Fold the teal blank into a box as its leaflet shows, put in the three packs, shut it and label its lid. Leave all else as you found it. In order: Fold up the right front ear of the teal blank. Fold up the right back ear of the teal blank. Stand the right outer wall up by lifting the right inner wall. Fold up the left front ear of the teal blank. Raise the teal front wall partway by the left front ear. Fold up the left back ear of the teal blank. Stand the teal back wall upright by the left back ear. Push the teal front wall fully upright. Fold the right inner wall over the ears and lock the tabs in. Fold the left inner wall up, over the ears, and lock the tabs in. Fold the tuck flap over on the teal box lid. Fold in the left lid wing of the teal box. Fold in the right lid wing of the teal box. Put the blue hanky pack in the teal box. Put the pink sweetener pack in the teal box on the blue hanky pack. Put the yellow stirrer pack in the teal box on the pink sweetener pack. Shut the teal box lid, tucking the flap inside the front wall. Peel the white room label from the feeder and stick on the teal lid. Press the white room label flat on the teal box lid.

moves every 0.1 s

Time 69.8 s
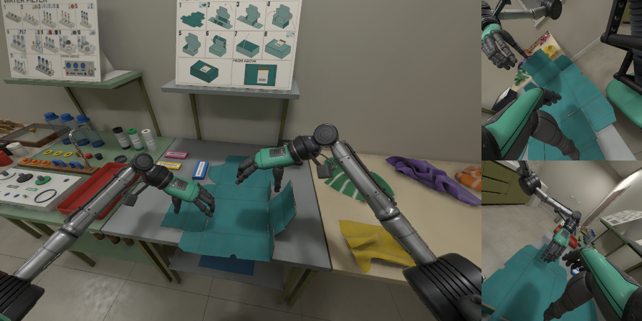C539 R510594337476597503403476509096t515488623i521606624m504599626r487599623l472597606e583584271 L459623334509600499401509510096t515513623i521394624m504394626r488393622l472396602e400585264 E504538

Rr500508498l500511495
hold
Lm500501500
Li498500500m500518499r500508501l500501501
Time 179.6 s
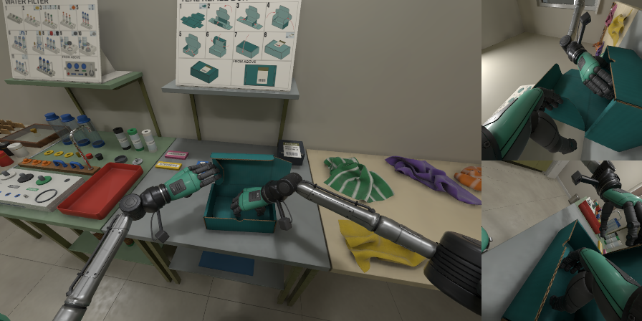C539 R504635340499598522400498503058t512509624i519581625m504584625r487585622l473587609e589575276 L469606353541554574422562499076t515499624i521407625m504408625r487407622l473407608e417603238 E504538

Rt503493500i502510501m500508500r500507500l500507499 L478500499486510500500i499500500
R502512499499500498500t503492501i502511501m500507500r500506500 L476499498485511501500
R503495497504501498500t503491501i502514501 L471498491487510504500i500501500
R503473494511502497500t503492500i503516500l500502499 L466498482491507507500
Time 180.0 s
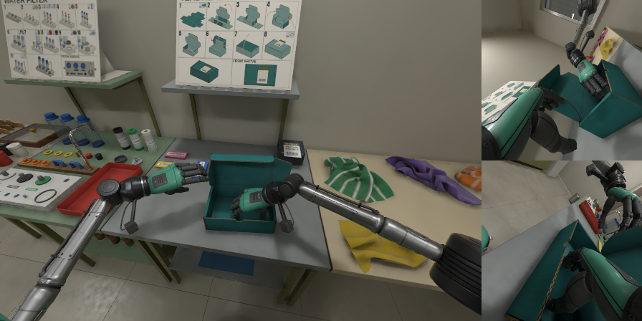C539 R505633338500597526400499504076t515501625i521592626m504592625r487592622l473593608e591575274 L457605348548568556419559498076t515499624i521408625m504408625r487407622l473407608e406597243 E504538

R500451491517503498500t501498500i502508499 L473497474495505511500
R500444487518502499500t500501500i500499500 L487495470498505514500e472481484
R507449485515501501500i499496500 L503496472500504517500e476481487
R517456486512500503500 L515497477501503518500
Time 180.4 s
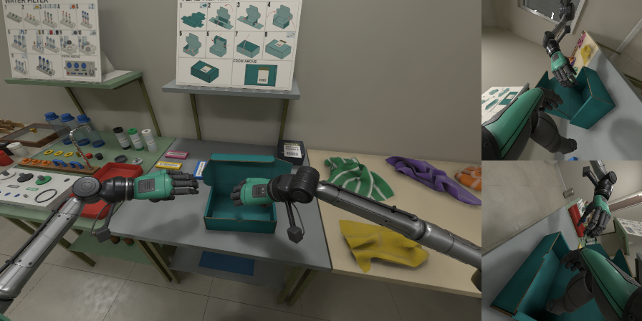C539 R507610334501587548400498506077t515501625i521593625m504592625r487592622l473594607e601570270 L454604337535578551408540503076t515499624i521408625m504408625r487407622l473407608e395590238 E504538

R534470490506500507500 L525499482502503517500
R549486494500500511500 L533500487502503516500
R557493496497500513500 L542500494501501515500
R559494497496501514500 L549501502501500513500
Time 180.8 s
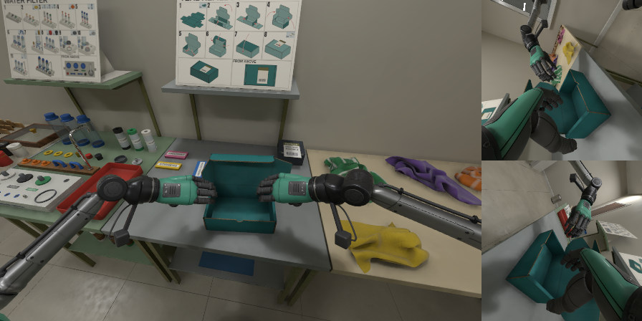C539 R527603331487586549402482506076t515501625i521592625m504592625r487592622l473594607e616560254 L468605333518584552402517506076t515499624i521408625m504408625r487407622l473407608e391586242 E504538

R559494498496501514500 L553502506501500512500e527515541
R559494501497501514500 L553504507500500512500e537518541
R554496510496500515500e506497478 L543515509497500509500
R547499522493499516500 L528529512492500506500
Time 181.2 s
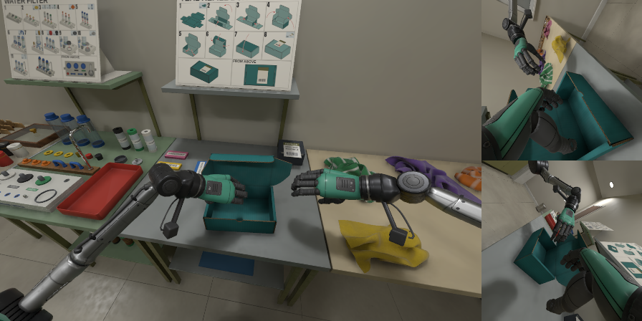C539 R549601333470585544408462508076t515501625i521592625m504592625r487592622l473594607e623552239 L487610336504587549400502506076t515499624i521408625m504408625r487407622l473407608e404591259 E504538

R538502534491497517500 L514541514487500504500
R530503543491496517500 L505545514484501502500
R522506546491496515500 L501544511484501500500
R517507545491497514500e466521552 L500540508484500500500
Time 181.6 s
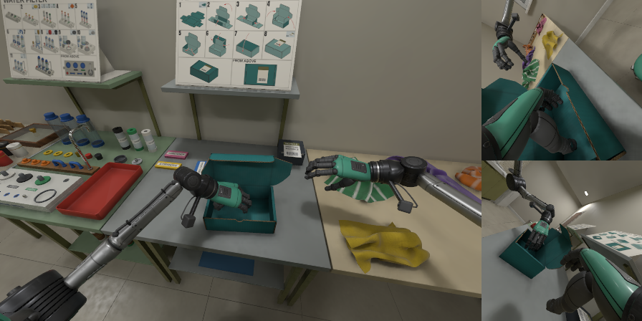C539 R560603347450580532417445510076t515501625i521592625m504592625r487592622l473594607e615565252 L490626340502595531400500506076t515499624i521408625m504408625r487407622l473407608e413593266 E504538

R503507543494498509500e464511552 L500530504488500500500
R485508541497499504500e463505548 L500518501495500500500
R469507530e472504532 L500510499
R459504514e486505512 L498510500
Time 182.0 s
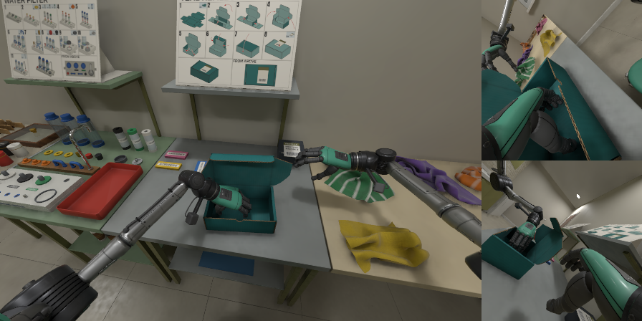C539 R554606364442577526423438512076t515501625i521592625m504592625r487592622l473594607e600568271 L490634341503598521400502506076t515499624i520408625m504408625r487407622l473407608e417594269 E504538

R467502503
R485501500 L499510500
Li501500501
Lt501499500i502500501
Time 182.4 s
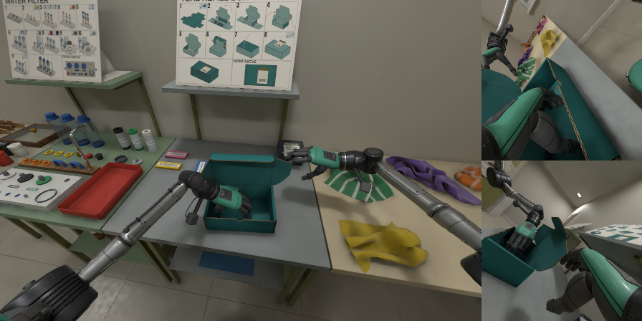C539 R547606364442577526422438512076t515501625i521592625m504592625r487592622l473594607e599570272 L490634341503598521400502506076t515499624i520409625m504408625r487407622l473407608e417594269 E504538

hold
hold
hold
R501501503
hold
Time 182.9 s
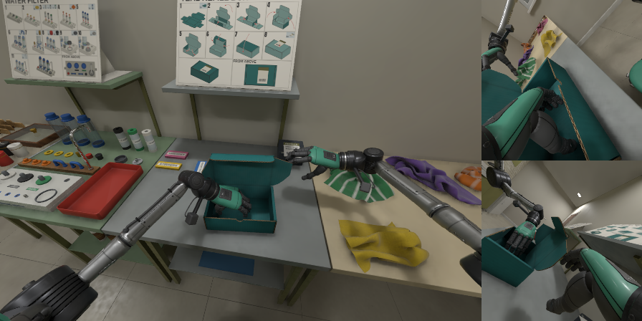C539 R547606364442577526422438512076t515501625i521592625m504592625r487592622l473594607e599570272 L490634341504598521400502506076t515499624i521409626m504408625r487407622l473407608e417594269 E504538

hold
R500501500 Lt500498501i502499500
R499501493
R498501484
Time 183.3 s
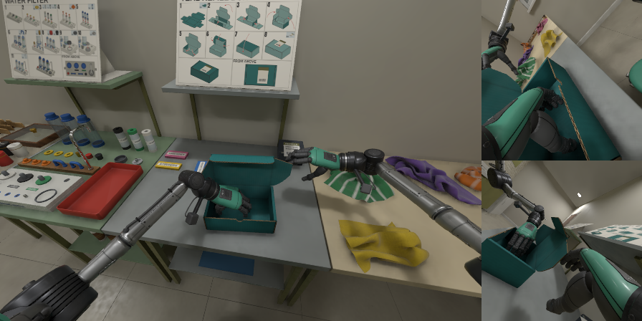C539 R547606362442577526422438512076t515501625i521592625m504592625r487592622l473594607e600570270 L490634341503598521400502506075t515499625i521409625m504408625r487407622l473407608e417594269 E504538

R497501478
R496501476
R492502478501501500500
R488501481503502499500 Lt500498500
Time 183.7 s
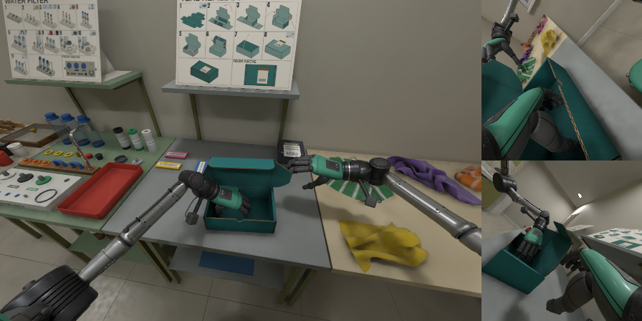C539 R545606353443577528422438512076t515501625i520591625m504592625r487592622l473594607e607571261 L490634341503598521400502506075t515499625i521409625m504408625r487407622l473407608e417594269 E504538

R487501486507504499500
R487502491510507499500e510500479 Lt500497500
R488502493511508498500i502503501e509500479
R488502493511508498500
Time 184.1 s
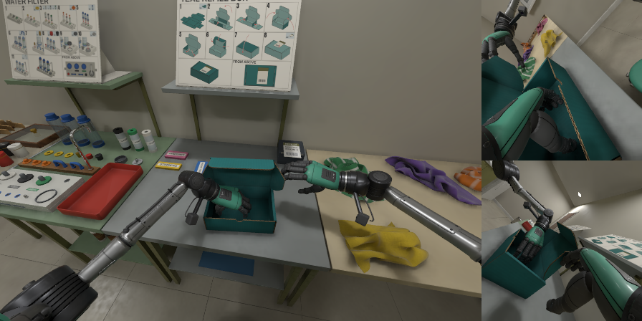C539 R539606348449573545422439511075t515501625i520590626m504592625r487592622l473594607e611572252 L490635341503598521400502506076t515499624i521408625m504408625r487407622l473407608e417594269 E504538

R487502495510508498500i502504500
R487502498510509499500
R487502499510508499500
R487502499510508498500i501504499 Lt500497500
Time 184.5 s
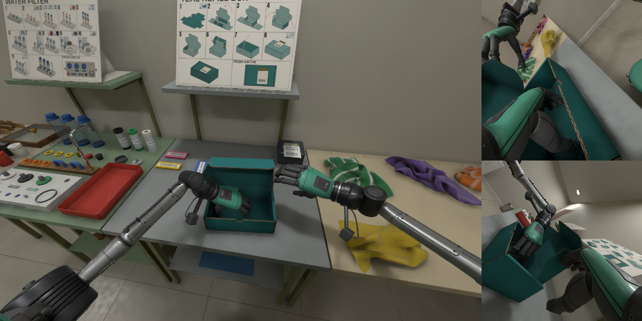C539 R535606347455567559422438512075t515501625i521591626m504592625r487592622l473594607e612575245 L490635341503598521400502506075t515499624i521408625m504408625r487407622l473407608e417594269 E504538

R487502501510508498500 Li502499501
R487503502510507498500
R488502503510507499500
R488502504510508499500 Lt500497500
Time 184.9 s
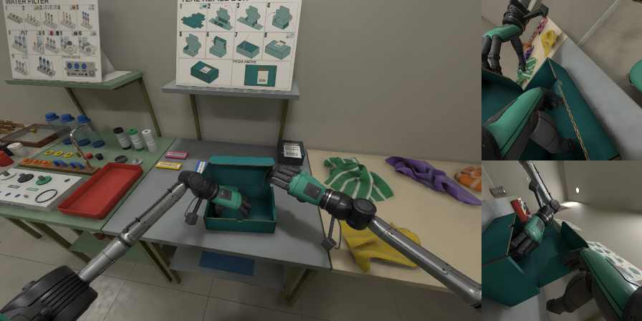C539 R530606347465557575422438511076t515501625i521592625m504592625r487592622l473594607e609581240 L490635342504598521400502506075t515498624i521408626m504408625r487407622l473407608e417594269 E504538

R487502507509507498500
R486503509507506498500 Li502498499
R491502508504504499500
hold
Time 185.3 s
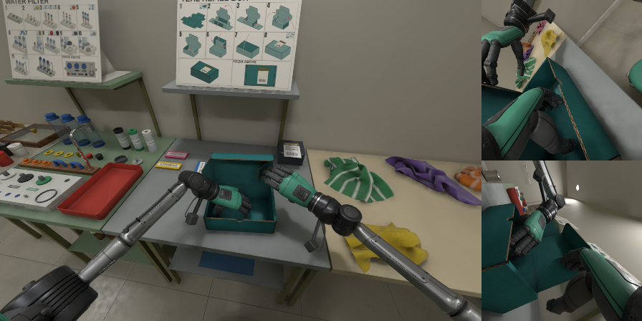C539 R526606350472551582422438512076t515501625i522593625m504592625r487592622l473594607e603587239 L490635342503598521400502506075t514497624i521408625m504408625r487407622l473407608e417594269 E504538

R500501503i500502500 Li502499500
hold
R501501501499499500500t500502500i499498500m500498500r500498500l500498501 Lt501497501i502501501m500501501r500502500l499500500
R509500500494495501500t500503500m500499500
R517500499489491502500t500511501i499493501m500497500e522474510 Lm500501500
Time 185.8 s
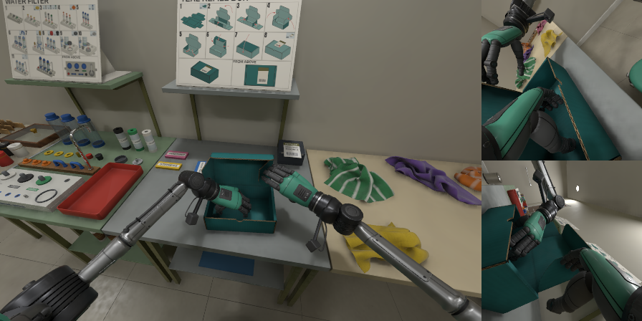C539 R527606349469553579422438511074t515503625i521591625m504591625r487591622l473593608e604585240 L490635342503598521400502506074t514497624i521408625m504409626r487409622l472409609e417594269 E504538

R522499498486490502500t500519500i500489501m500494500e523470512 Lt502497500i501502500l500499500
R524499496486490501500t500517499i500490500e520472508 Lt501496500i500502500
R528498485488491498500t500492499i500504499m500501500e522470497 Lt501492500i500504500m500502500
R532496475490493495500 L498507499501500502500t501491501i500505501
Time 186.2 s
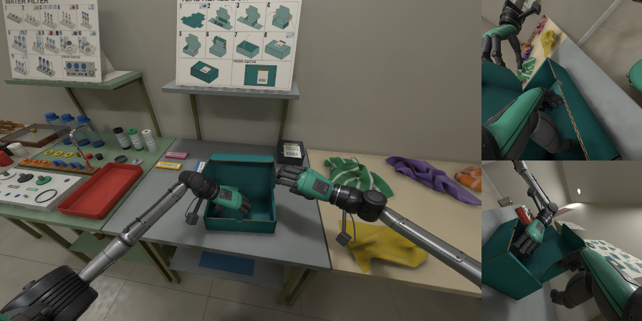C539 R537606345459566563421440511052t515517625i521582626m504586625r487590622l473592608e614573242 L490635341503598521400502506074t514497624i521408625m504410625r487409622l472408608e417594269 E504538

R537494472490495494500 L497489497507500502500t501493501i500504501
R541490476488496496500 L496468494513500501500t501496500
R545486481486497499500t500499500 L497452491516500499500t500505500i500499500m500499500
R547483486484499501500 L497451487516500499500
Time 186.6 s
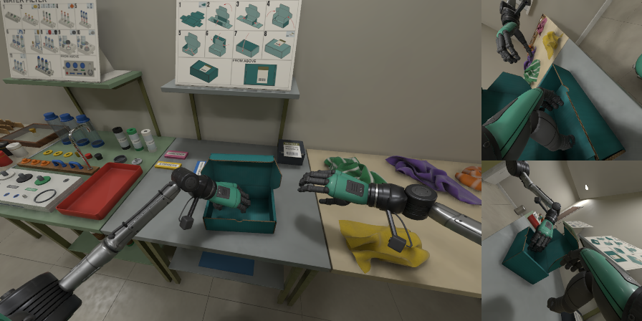C539 R554602333459578548417447516070t515504624i521589625m504589625r487590622l473592608e623557234 L489623339503593536400500506066t515492625i521412626m504411625r487409622l472408608e411593264 E504538

R548483488483499501500 L494453486515499499500t500504500e483497485
R549483490482499502500 L488458485513497499500m500499500
R549484490482499502500 L473472485507493498500
R545485490484499502500 L460487486501490496500
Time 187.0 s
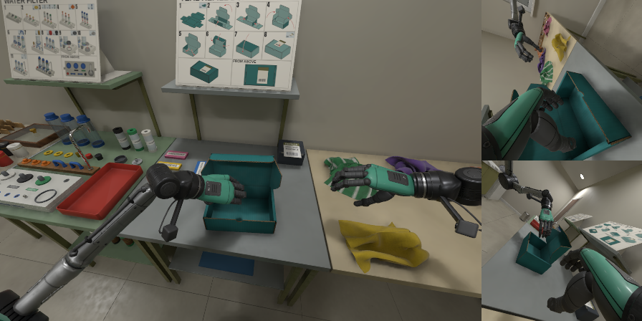C539 R575596328457586526418451528070t515504624i521589625m504589625r487590622l473592608e625547232 L483606333502585552400502501071t515496625i521410626m504410625r487409622l472408608e401591256 E504538

R528491494490499501500 L455495488497489495500
R510497498 L456497492495488495500
L463499498492487495500e485491478
L470501502490487496500e494497488
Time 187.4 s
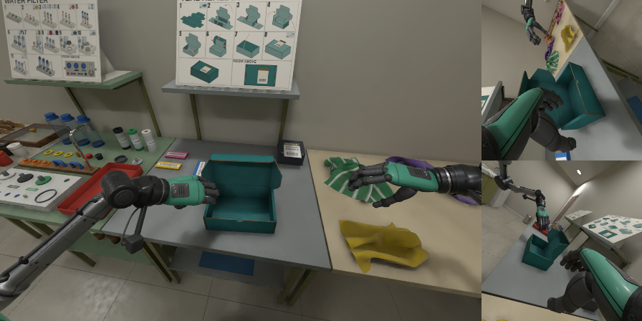C539 R582593326456588518418453532070t515504624i521589625m504589625r487590622l473592608e626546232 L465604330500588547402509483071t515496625i521410626m504410625r487409622l472408608e391585244 E504538

L474502505489486496500
L474503506489486496500
R500499500 L474503506489487496500
L475502505490488496500
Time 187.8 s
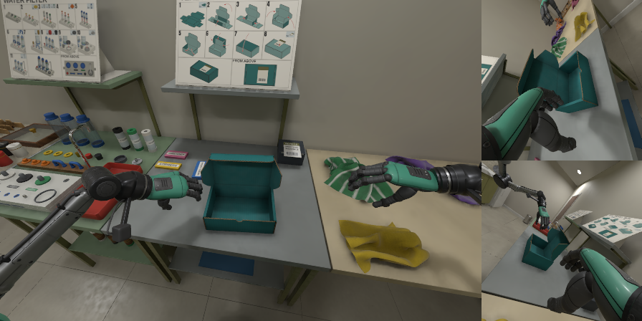C539 R582593326456588518418453532070t515504624i521589625m504589625r487590622l473592608e625546232 L454605331499595532408511463071t515496625i521410626m504410625r487409622l472408608e389584241 E504538

L484501503494492498500
hold
L500500501
hold
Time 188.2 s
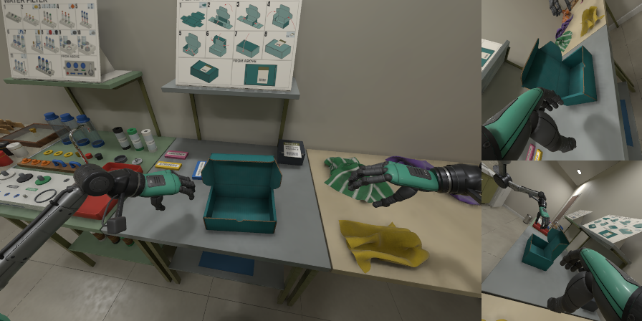C539 R582593326456588518418453532070t515504624i521589625m504589625r487590622l473592608e625546232 L450605332498596526411511456071t515496625i521410626m504410625r487409622l472408608e389583241 E504538

hold
hold
L500499499
R499499499 L500499498
hold
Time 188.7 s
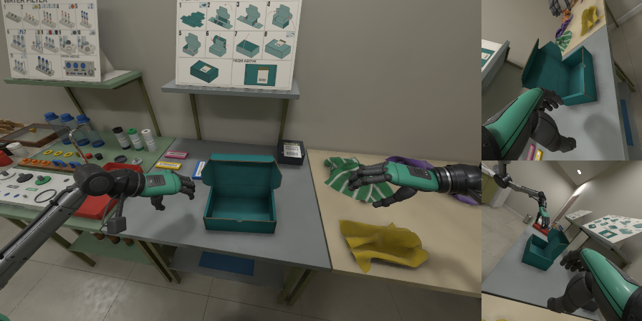C539 R582593326456588518418453532070t515504624i521589625m504589625r487590622l473592608e625546232 L450605332498596526411510456071t515496625i521410626m504410625r487409622l472408608e389583241 E504538

L500500499
hold
hold
B500501499
B499506494
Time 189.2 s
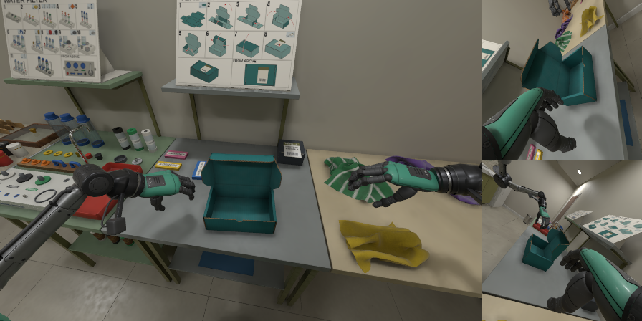C539 R582593326456588518418453532070t515504624i521589625m504589625r487590622l473592608e625545232 L450605332498596526411510456071t515496625i521410626m504410625r487409622l472408608e388583241 E504538

B496513486
B494521476
R496498498 B493529468
B492536462
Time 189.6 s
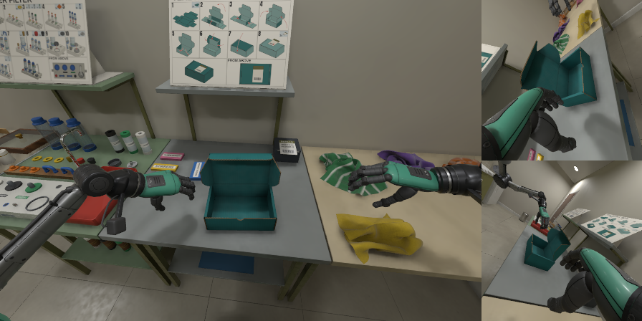C539 R582593326456588518418452532070t515504624i521589625m504589625r487590622l473592608e625545232 L449605332498596526411510456071t515496625i521410626m504410625r487409622l472408608e388583241 E504538

B490541456
B489545451
B489548447
B489550445
